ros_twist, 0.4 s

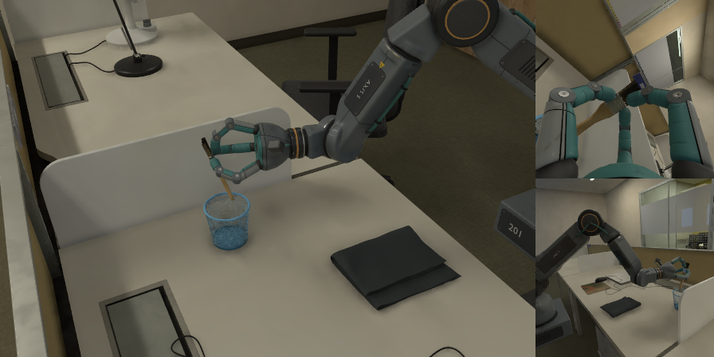R 735 -319 221, 96 -27 2, -24 -83 50, 22, tips 0 -23 133, 11 6 128, -19 11 133. Camera 983 522 758, -33 -75 -57, -91 42 -4

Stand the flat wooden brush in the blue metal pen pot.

twist: {linear: {x: -0.017, y: 0.000, z: -0.096}, angular: {x: 0.00, y: 0.00, z: 0.00}}
gripper: {position: 0.007}
thumb: {thumb_x: 0.000, thumb_y: 0.000, thumb_z: 0.000}
index: {index_x: 0.000, index_y: 0.000, index_z: 0.000}
middle: {middle_x: 0.000, middle_y: 0.000, middle_z: 0.000}
